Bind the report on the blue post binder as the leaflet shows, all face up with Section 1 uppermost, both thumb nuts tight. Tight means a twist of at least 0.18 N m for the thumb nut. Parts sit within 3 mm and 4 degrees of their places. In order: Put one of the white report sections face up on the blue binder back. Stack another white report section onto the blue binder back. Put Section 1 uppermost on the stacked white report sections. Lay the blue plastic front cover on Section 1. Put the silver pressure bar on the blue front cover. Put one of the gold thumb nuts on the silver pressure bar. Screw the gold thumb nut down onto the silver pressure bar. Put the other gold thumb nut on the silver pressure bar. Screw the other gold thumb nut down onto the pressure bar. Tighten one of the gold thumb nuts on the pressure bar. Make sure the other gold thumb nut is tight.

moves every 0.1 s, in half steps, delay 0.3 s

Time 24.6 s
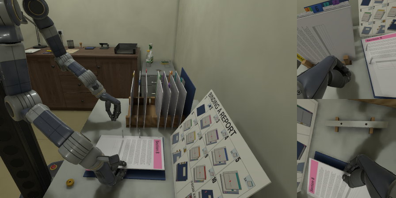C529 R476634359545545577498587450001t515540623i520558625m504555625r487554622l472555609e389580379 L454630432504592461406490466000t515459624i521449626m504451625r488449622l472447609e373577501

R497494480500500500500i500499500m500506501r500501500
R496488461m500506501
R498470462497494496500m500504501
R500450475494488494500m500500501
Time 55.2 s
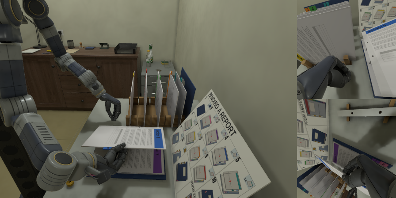C529 R477612361544494589519598497000t516540623i521555624m505554624r488553621l473553609e391579369 L454630432504592461406490466000t515458624i522449626m504451625r488449622l472447609e373578501

R499516502498500499500t502523489
R498514504496500500500
hold
hold
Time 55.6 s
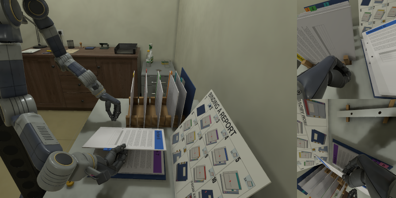C529 R477614361545495589519598496000t516540623i521555624m505554624r488553621l473553609e391579369 L454630432504592461406490466000t515458624i522449626m504451625r488449622l472447609e373578501

hold
R497506501494500503500
R498516499485502506500
R497522501479502509500e502504522
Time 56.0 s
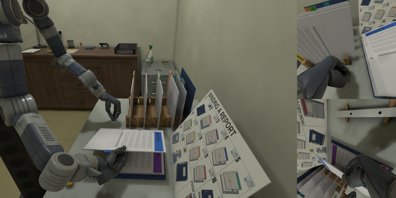C529 R477616361545497589519598493000t516541623i521555625m505554624r488553621l473553609e391579370 L454630432504592461406490466000t515458624i522449626m504451625r488449622l472447609e373578501

R497526501473504512500
R497530501470504513500
R496532498470504513500
R497532496471504511500
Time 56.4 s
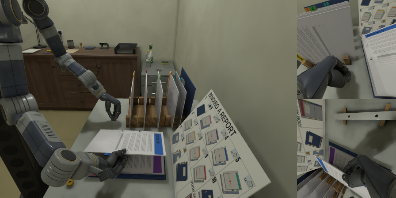C529 R477620361546508589514598483000t516541623i521555625m505554624r488553621l473553609e391579372 L454630432504592461406490466000t515458624i522449626m504451625r488449622l472447609e373578501

R497532496473502512500t501516493i499491496m500495498r500498499
R499526497478502511500t500505498i500497499m500498499r500499500
R499518497485502508500t500499500i500500499m500501500r500501500l500501500
R498508499492502502500t500497501i500501500m500502500r500502500l500502500
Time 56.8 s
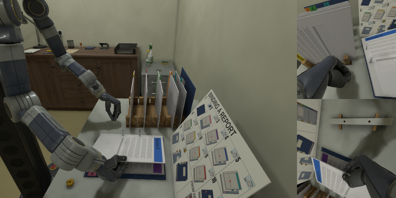C529 R477628360546533582504592461000t516542623i521556625m505554624r488553621l472553609e389580377 L454630432504592461406490466000t515458624i522449626m504451625r488449622l472447609e373578501

Rt500496501i500502500m500503500r500503500l500502500
Rt500497500i500503500m500505500r500504500l500503500
hold
R496500498i500501500m500505501r500504500
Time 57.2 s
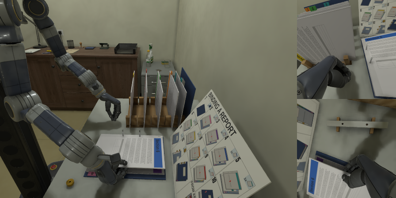C529 R477633360545545577498587450002t516540623i521558625m505555624r488554621l472555609e389580379 L454630432504592461406490466000t515458624i522449626m504451625r488449622l472447609e373578501

R497498480i500499500
R497494460i500499500m500504501r500504501
R498484449498498499500m500501500r500502501
R497474451496496498500m500499500r500499500
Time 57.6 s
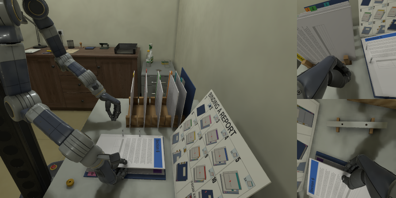C529 R477633359545545577498587450007t516537623i521561625m505558624r488556621l472558609e389580379 L454630432504592461406490466000t515458624i522449626m504451625r488449622l472447609e373578501

R500452475495490493500
R506428501491484488500t499497501i500501500r500502500l501506500
R509410516485478485500t499496501m500501500r500503500
R513400523482474483500t499496501l500504500e498498492
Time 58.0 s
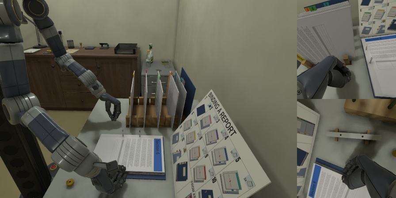C529 R477630349544546577499586449008t516537623i521560625m505561625r488559622l472558610e391579372 L454630432504592461406490466000t515458624i522449626m504451625r488449622l472447609e373578501

R513396523483474481500
R512394520485474482500i500501500
R513394523483474481500
R513398526483474481500m499500500
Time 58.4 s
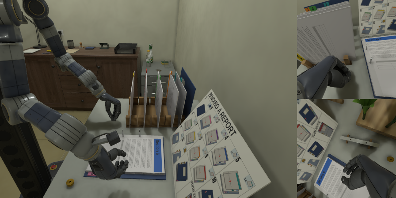C529 R479611351537550578517579441011t515534624i521561625m505561625r488561621l473564610e391579372 L454630432504592461407490466000t515458624i522449626m504451625r488449622l472447609e373578501

R517404532485474482500
R520410538485474482500e522484455
R524422547483474481500e525484459
R530434557483474481500e530484466
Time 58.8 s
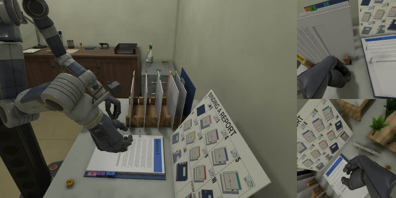C529 R482589356529556577539567437013t515533624i521561625m504561625r488561621l472564610e394578366 L454630432504592461406490466000t515458624i522449626m504451625r488449622l472447609e373578501

R539448571485474482500
R543462580485476482500
R548476588485476482500
R550486591485478482500
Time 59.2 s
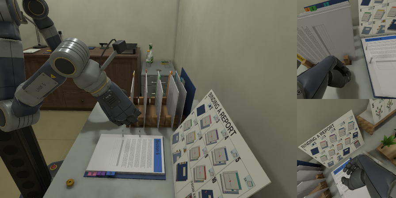C529 R487571366522563574560551439013t515533624i521561625m504561625r488561621l472564610e400574357 L454630432504592461406490466000t515458624i522449626m504451625r488449622l472447609e373578501

R549494593486478483500
R549496593485478485500e549482497
R549498593485480485500e554478497
R549498593486480483500e556476506
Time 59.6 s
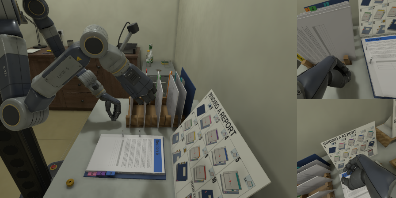C529 R498566385517570569576536446013t515533624i521562625m504561625r488561621l472564610e409571355 L454630432504592461407490466000t515458624i522449626m504451625r488449622l472447609e373577501

R549498593486480483500
R551498594485480485500
R551498594485480485500
R550498591486480483500
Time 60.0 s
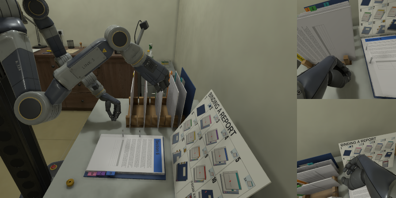C529 R510566406513576564588521457013t515533624i521562625m504561625r488561621l472564610e421566355 L454630432504592461406490466000t515458624i522449626m504451625r488449622l472447609e373578501

R550498591486480483500e561462531
R550498591486480483500e561456538
R550500591486480483500e557458547
R548504588485480485500
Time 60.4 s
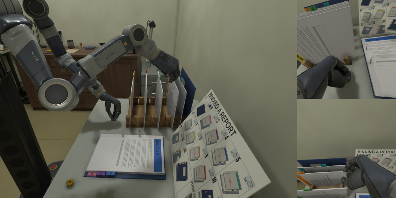C529 R523566429512582556596505473013t515533624i521562625m504561625r488561621l472564610e439557362 L454630432504592461407490466000t515458624i522449626m504451625r488449622l472447609e373578501

R539514574487482486500
R532526558489486487500
R525538546491488488500
R521544537491488491500
